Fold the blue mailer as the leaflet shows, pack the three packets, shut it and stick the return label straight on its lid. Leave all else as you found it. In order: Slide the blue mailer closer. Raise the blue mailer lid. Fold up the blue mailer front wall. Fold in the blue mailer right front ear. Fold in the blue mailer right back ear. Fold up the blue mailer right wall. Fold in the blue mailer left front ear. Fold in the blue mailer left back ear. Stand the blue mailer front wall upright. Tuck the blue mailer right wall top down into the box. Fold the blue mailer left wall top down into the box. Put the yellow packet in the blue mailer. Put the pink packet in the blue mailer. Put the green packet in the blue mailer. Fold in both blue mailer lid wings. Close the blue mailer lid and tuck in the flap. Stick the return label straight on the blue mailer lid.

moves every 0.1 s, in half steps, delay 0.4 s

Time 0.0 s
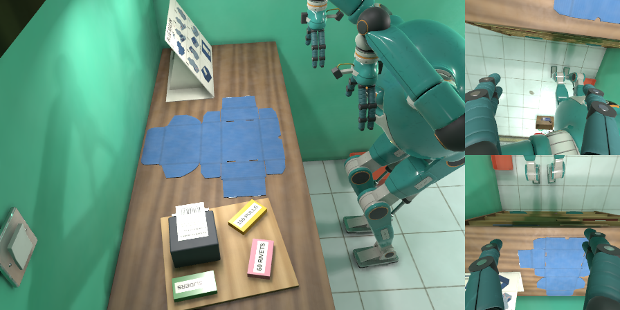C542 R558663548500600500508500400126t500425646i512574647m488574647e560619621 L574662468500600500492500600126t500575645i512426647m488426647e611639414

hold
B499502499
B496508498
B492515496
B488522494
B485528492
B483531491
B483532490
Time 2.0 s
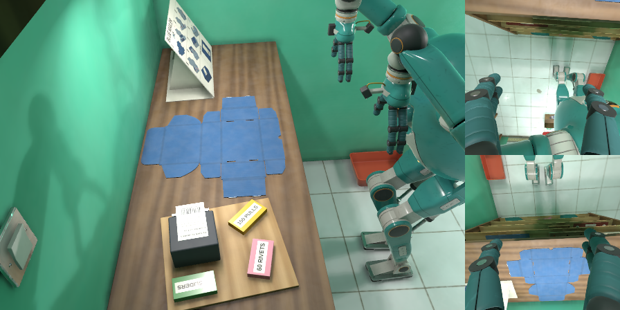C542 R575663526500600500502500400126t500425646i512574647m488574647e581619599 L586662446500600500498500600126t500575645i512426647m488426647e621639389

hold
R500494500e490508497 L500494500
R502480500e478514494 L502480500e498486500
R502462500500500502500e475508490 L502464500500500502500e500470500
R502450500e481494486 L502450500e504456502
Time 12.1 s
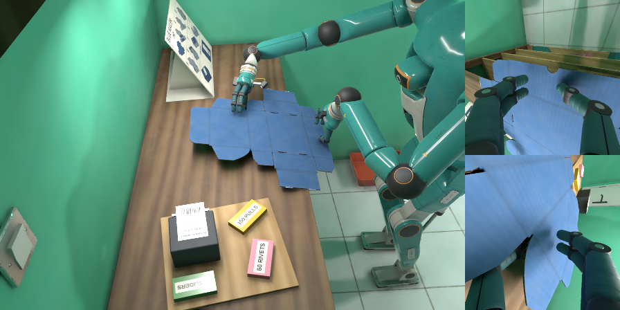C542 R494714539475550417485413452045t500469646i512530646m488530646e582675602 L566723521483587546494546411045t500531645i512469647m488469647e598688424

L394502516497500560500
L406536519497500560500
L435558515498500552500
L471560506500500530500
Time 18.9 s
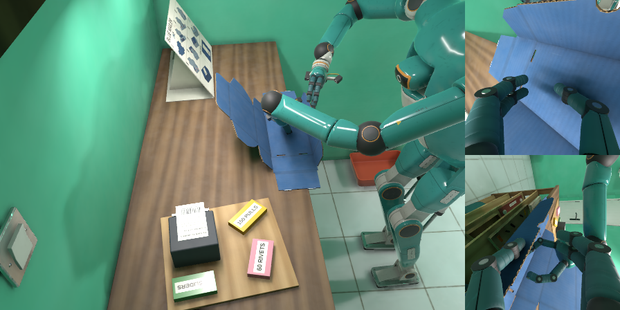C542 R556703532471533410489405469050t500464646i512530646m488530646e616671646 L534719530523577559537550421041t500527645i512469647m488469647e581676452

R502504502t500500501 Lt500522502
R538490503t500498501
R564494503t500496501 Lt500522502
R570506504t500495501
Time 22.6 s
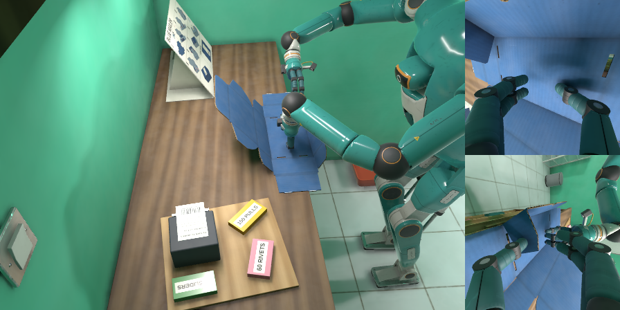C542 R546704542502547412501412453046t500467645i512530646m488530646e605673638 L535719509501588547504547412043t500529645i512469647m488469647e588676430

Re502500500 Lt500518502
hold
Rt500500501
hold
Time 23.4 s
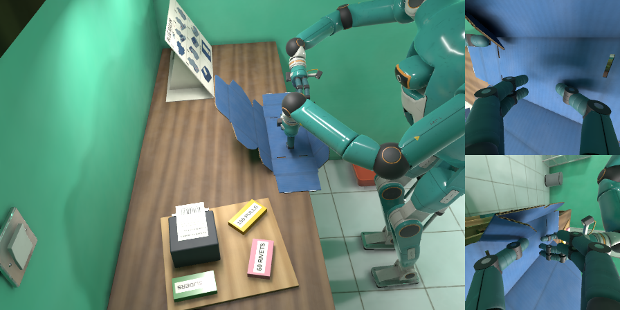C542 R550706533502547412502412453044t500469645i512530646m488530646e603675635 L535719510501588547504547412043t500530645i512469647m488469647e588676430

R477490566
R496500582
R507512583500498502500e537490535
R486510577501492510500e519490520
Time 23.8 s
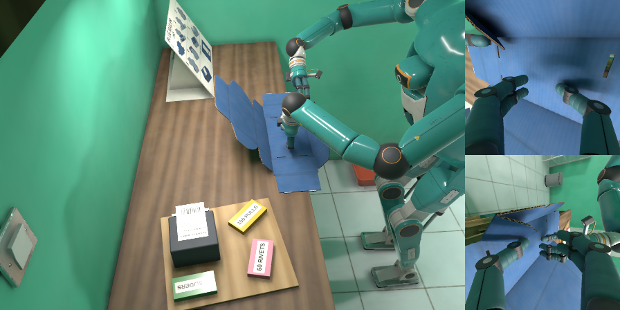C542 R549706533502547412502412453044t500470646i512530646m488530646e604675635 L535719510501588547504547412043t500529645i512469647m488469647e588676430

R455508567505488518500 Lt500518502
R429510557506486523500
R414518545506486523500
R403522532506486523500
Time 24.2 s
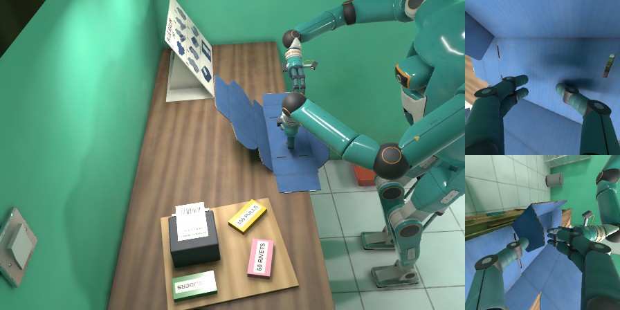C542 R548706550502547412503412453045t500469646i512530646m488530646e610672641 L535719510501588547504547412043t500530645i512469647m488469647e588676430

R400526518506486521500
R410528499507488519500
R421528482507490519500
R443524463506490521500
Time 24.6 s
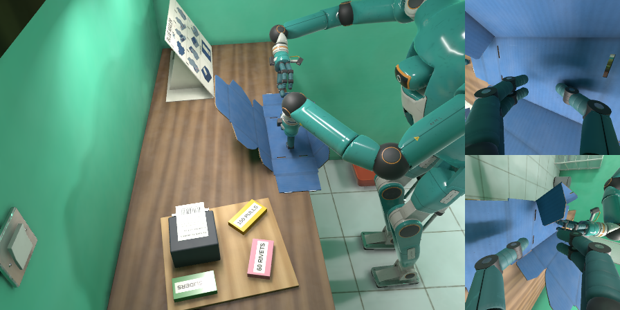C542 R532709564503551414524416451045t500469646i512530646m488530646e600673633 L535719510501588547504547412043t500530645i512469647m488469647e587676430

R471514438506488523500
R501498436507490519500e502502504
R531476464505496510500
R549464486
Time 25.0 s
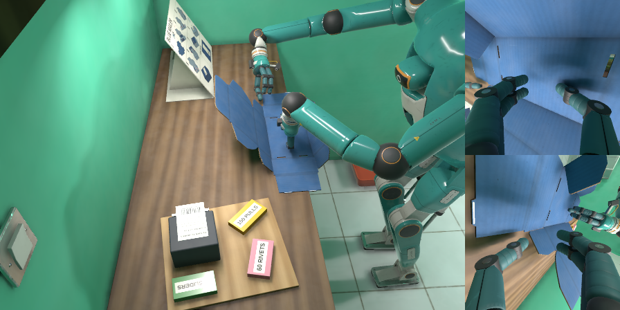C542 R515713564503554416538421452045t500469646i512530646m488530646e587672617 L535719510501588547504547412043t500530645i512469647m488469647e587676430

R554462482500500500500
R545468467t500501499 Lt500518502
R534476455
R520486447
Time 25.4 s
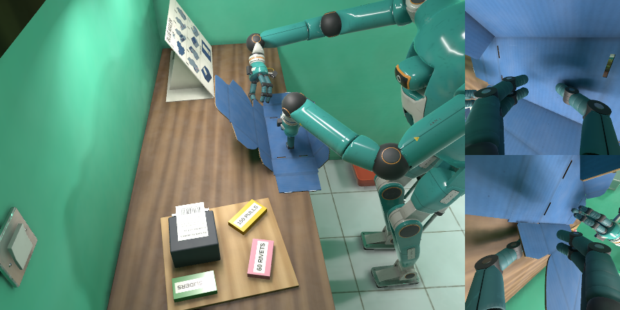C542 R515713553502557418552429452045t500468646i512530646m488530646e587672617 L535719510501588547504547412043t500530645i512469647m488469647e587676430

R509494441t500503499
R495504439e480500470
R482514442e475502462
R479516458
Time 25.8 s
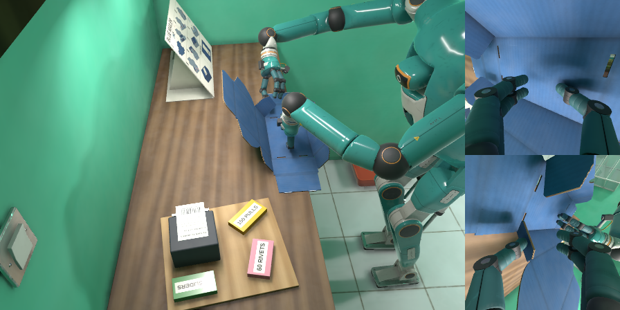C542 R525706547502558418552430451047t500467646i512530646m488530646e593672625 L535719510501588547504547412044t500530645i512469647m488469647e587676430

R488512479
R499498510
R514488545
R512490573t500499501
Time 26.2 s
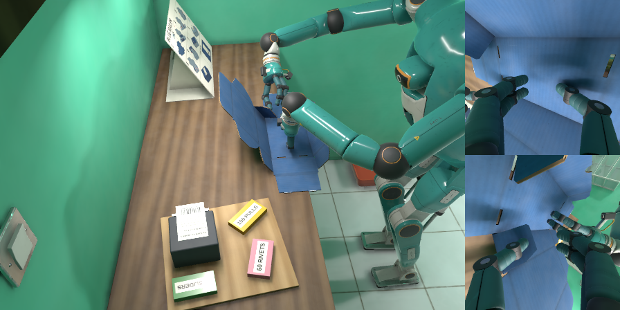C542 R525705534502557418552429452045t500469645i512530646m488530646e589672620 L535719510501588547504547412044t500530645i512469647m488469647e588676430

R493504584
R491514586496508494500
R519510586493524483500e553498562
R556504583490536475500e587494591
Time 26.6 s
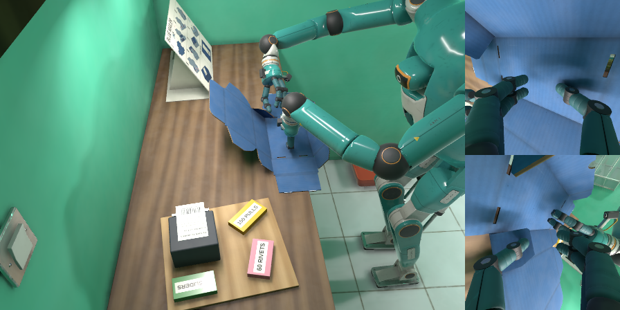C542 R526705536502557418552429452044t500470645i512530646m488530646e590673621 L535719510501588547504547412043t500530645i512469647m488469647e587676430

R586502577486540473500e614486601
R607512565486540471500
R614522549486538471500
R598546532486538471500
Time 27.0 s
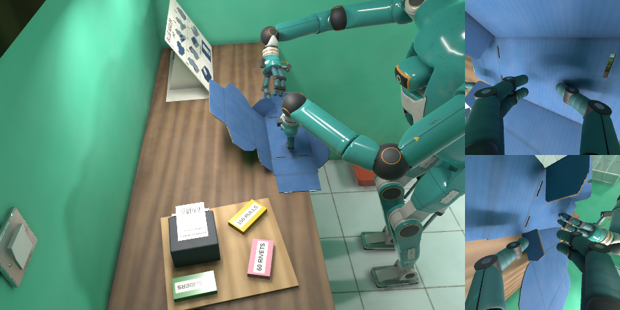C542 R527707555498555417543425449045t500469646i512530646m488530646e598672631 L535719510502588547504547412043t500530645i512469647m488469647e588676430

R559574517486540473500e572504524
R508576505490532477500
R454550496495516488500
R436510495496502498500t500492500i500508500m500507500 Lt500517503
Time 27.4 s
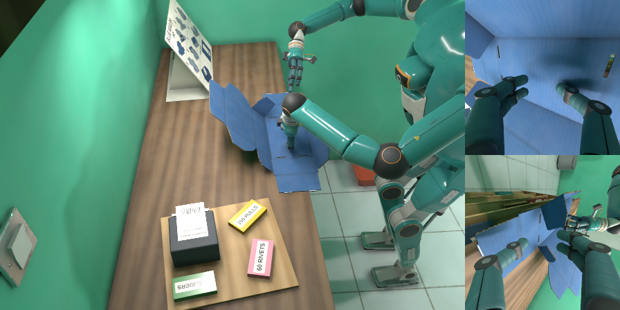C542 R548709569483549415510415449045t500469646i512530646m488530646e625668651 L535719510501588547504547412044t500530645i512469647m488469647e588676430

R458472497494494502500t500491500i500509500m500509500
R482440497488494505500
R489416489475496508500m500504500e502500500
R486408473467498509500
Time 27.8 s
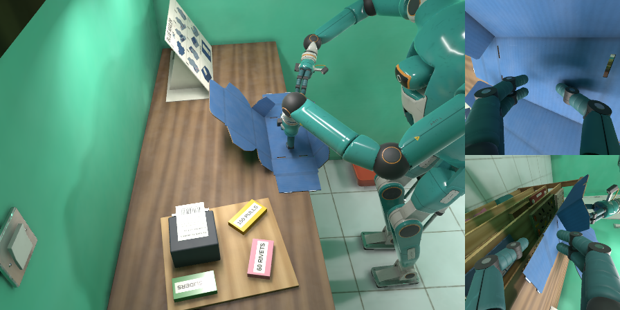C542 R551722571471546416485411456045t500469646i512530646m488530646e632672653 L535719510501588547504547412044t500530645i512469647m488469647e588676430

R484418455467500509500
R485436437469500510500e490556471
R484454426475500508500e481560462
R482476420484500505500e471544462
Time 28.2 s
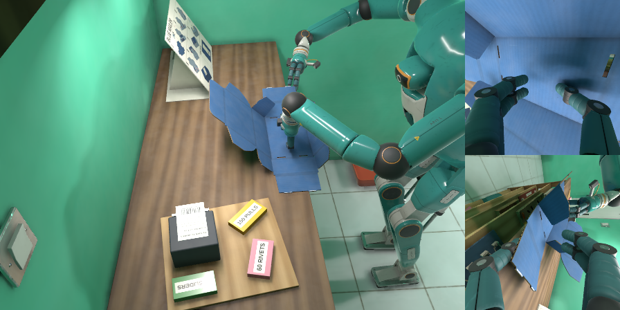C542 R546710570473536411490407466062t500459646i512539646m488538646e629674651 L535719510501588547504547412043t500530645i512469647m488469647e588676430

R481492416e461526465 Lt500518502
R483510416t500502499e459520465
R482526422e463522461
R487504463t500501500e475502484
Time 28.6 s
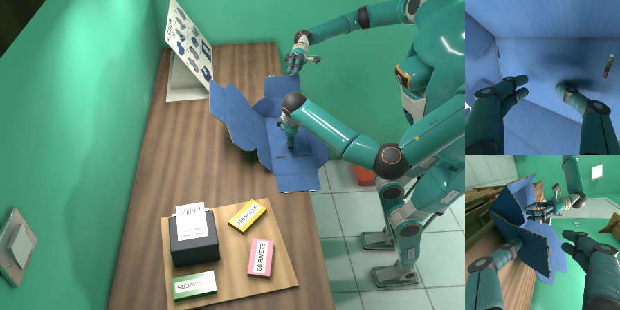C542 R543695558472514405496401487063t500459646i512539646m488539646e627683646 L535719510501588547504547412043t500530645i512469647m488469647e587676430

R497446534504500498500
R501408590514500495500t500498501
R493416612529500490500
R495444584535498493500e504384546 L500506494t500517502
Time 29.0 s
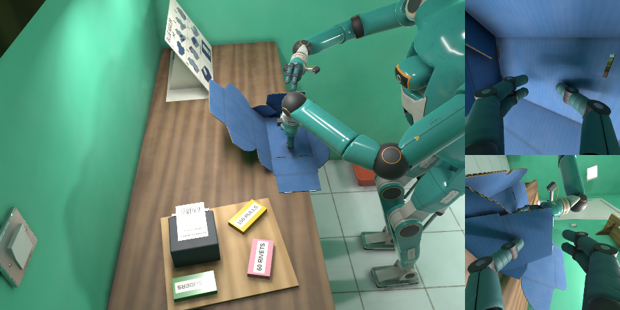C542 R539695540472511405497401490060t500462645i512539646m488539646e618688638 L535719510501588547504547412044t500530645i512469647m488469647e588676430

R513466519526492502500e496422522 L503470490
R529480464523480512500 L508436479506500500500t500515501
R535490435532466525500 L517412465516500503500t500498500
R538502421541454533500 L530412446522500502500t500489499
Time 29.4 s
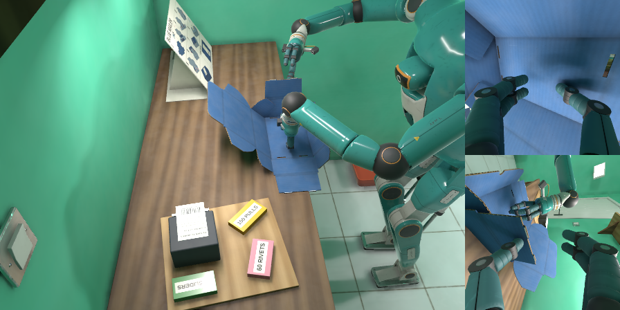C542 R539681555472523407494403478062t500460645i512539646m488539646e619671648 L535719510501588547504547412044t500530645i512469647m488469647e587676430

R539512415545450536500 L544420429526500502500t500487499
R537518413545452536500 L559438416526500502500
R537524411545452536500 L577460410526500502500
R535532412545452536500e414476421 L589490415526502500500
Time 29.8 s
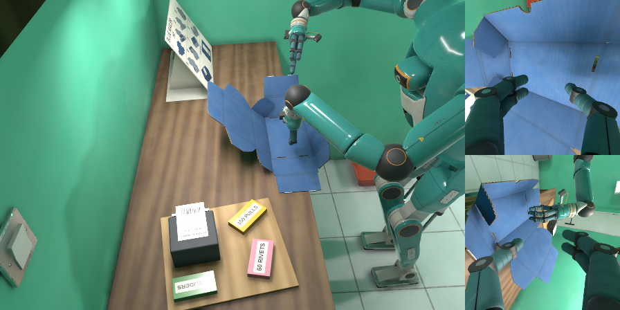C542 R544676552482541410508410457062t500460645i512539646m488539646e614658649 L537707505501586551504551414059t500545647i512469647m488469647e589673424

R533538418545452536500 L594522429526502500500
R528544428545452536500 L584552450528500502500t500499500
R525550438547452536500 L560574479528500502500
R520556451547452536500 L528586500526502500500
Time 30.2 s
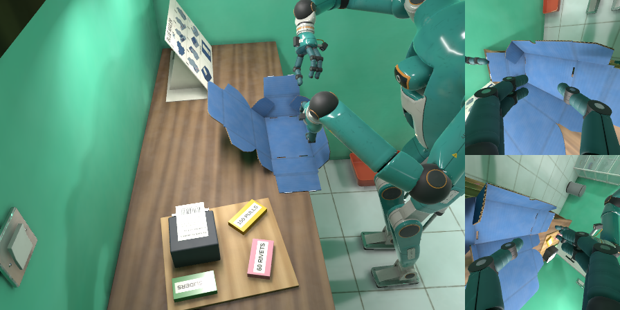C542 R553680533499567426549436441062t500460645i512539646m488539646e597655637 L550692488498575566503566425046t500533646i512469647m488469647e605673404

R515562465545452536500 L495586512526500500500
R510552479536460529500 L483566515520500502500
R505528492519480514500 L489534509510500501500
hold
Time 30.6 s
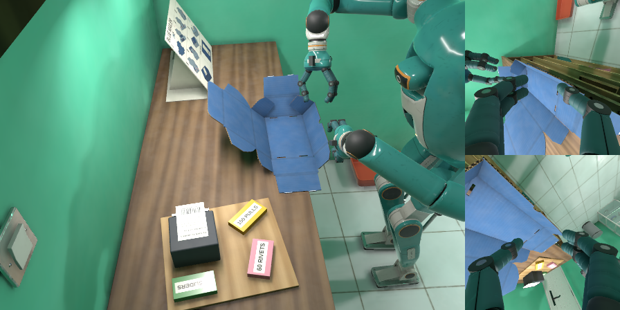C542 R560690518499588453583474450062t500460645i512539646m488539646e581650617 L567701478498560580502580440046t500532646i512469647m488469647e631682392

R500500500500500500500
R500500500
hold
hold
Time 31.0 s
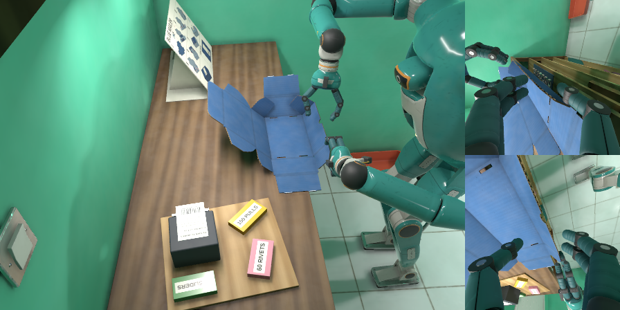C542 R562700513490596475596503473062t500460645i512539646m488539646e575648602 L566714480498547588501588453045t500532646i512469647m488469647e635693398

R502502498
hold
R502502500
hold
hold
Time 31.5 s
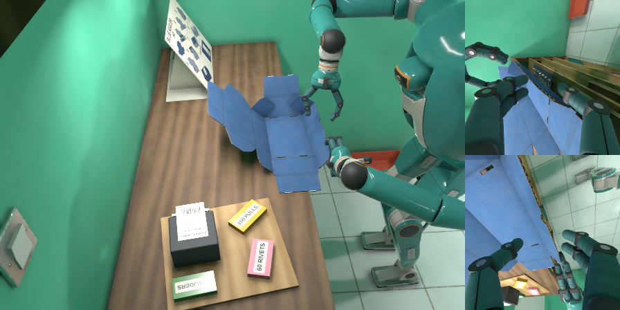C542 R562700513490596475596503473062t500460645i512539646m488539646e575648602 L566714480498547588501588453045t500532646i512469647m488469647e635693398

R494526502500500506500
R490554503499500514500
R488566505501498516500
R484564503501498516500
R466568501
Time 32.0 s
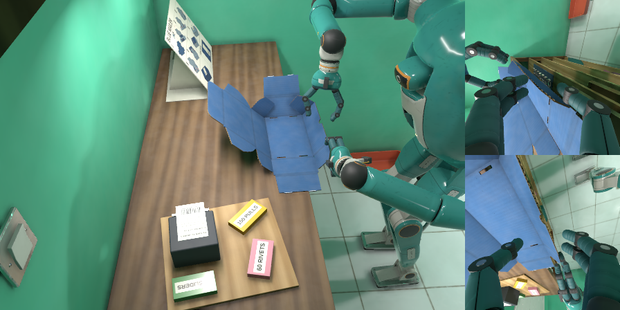C542 R563701513490596475596503473062t500460645i512539646m488539646e575648602 L566714480498547588501588453045t500532646i512469647m488469647e635693398

R452568500500500504500
R462554501
R482538501 L496498500
L476486500
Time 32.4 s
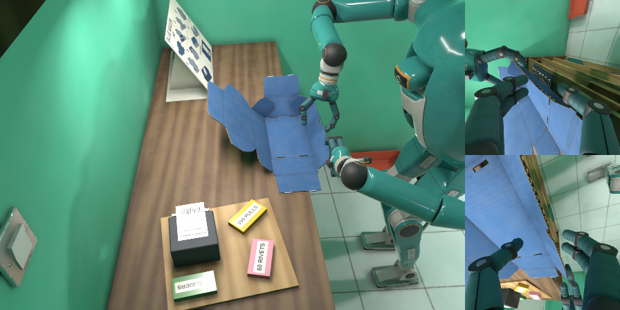C542 R559713514480595475596513474062t500460645i512539646m488539646e576655603 L566714480498547588501588453045t500532646i512469647m488469647e635693398

R500520502 L452474500500498500500
L441468509
L446468524
L457472541
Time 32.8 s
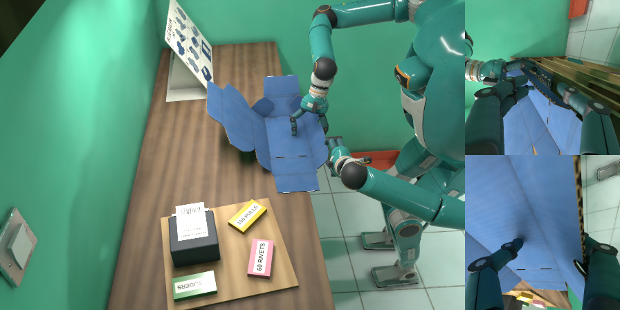C542 R552723513477594475595516473062t500461645i512539646m488539646e577660602 L566713480497547588501588453045t500532646i512469647m488469647e635693398

L466478551t500499499
Rt500499501 L479488559t500498499
Rt500498502 L493498562e476504522
L508508557
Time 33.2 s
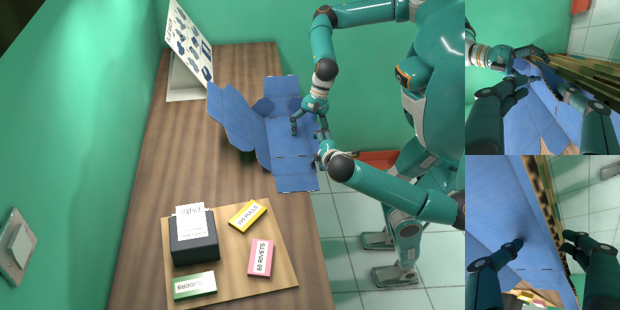C542 R552724513476594475595518473061t500461645i512539646m488539646e577660602 L555707483497547588502588453046t500533646i512469647m488469647e624691402

L516514547t500498500
Rt500498502 L514512529
L502504504t500499500
L486492469
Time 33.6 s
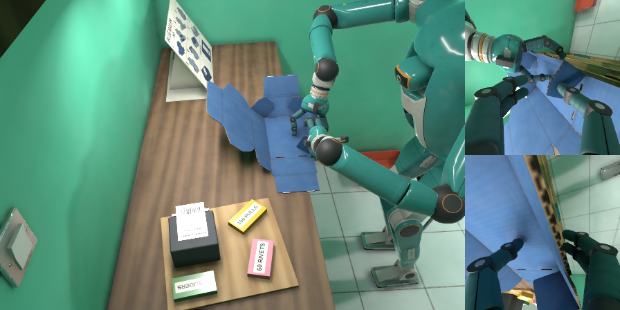C542 R552724513475594475595518473062t500461645i512539646m488539646e577660602 L551705495497548588501588452046t500533645i512469647m488469647e616692407

L479486436
Rt500498501 L495496417
L511510415t500501501
L492512421497506510500
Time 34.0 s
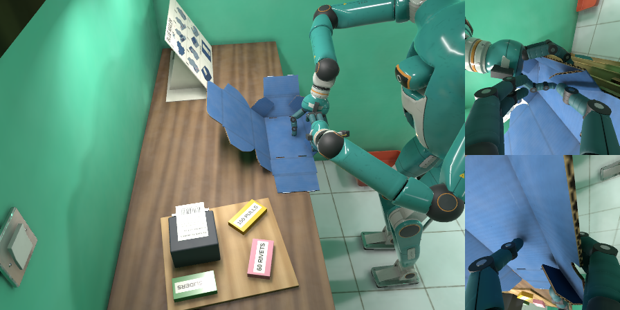C542 R552723513475594475595518473062t500460646i512539646m488539646e577660602 L554706501497548588501588452044t500531645i512469647m488469647e616693409

L460510429494512520500t500501500
Rt500498501 L429512436492514521500
L412518445492514521500
L401524458492514523500
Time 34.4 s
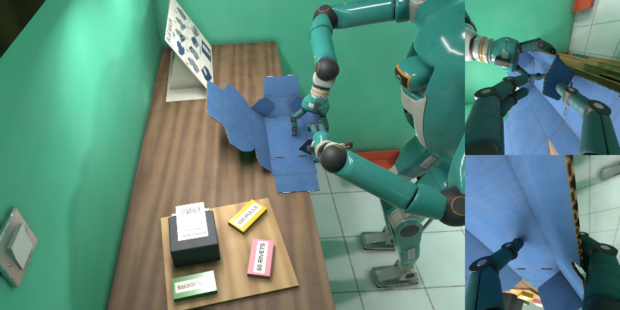C542 R552723513475594475595518473062t500460646i512539646m488539646e577660602 L553706485496547588501588453044t500531645i512469647m488469647e622691403

L394530470492514523500
L400534490490512521500
Rt500497500 L409536511490510521500
L435528537490512521500
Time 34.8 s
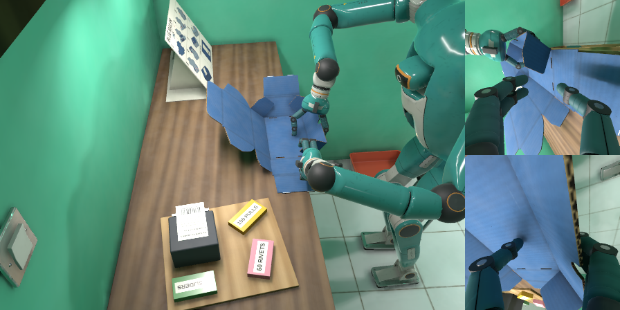C542 R552723513475594475595518473062t500460646i512539646m488539646e577660602 L540708471498551586483585450045t500531645i512469647m488469647e614687405

L465514565490512521500
R498518502t500497501 L499492562493508517500e506510500
L532466533
L547456516
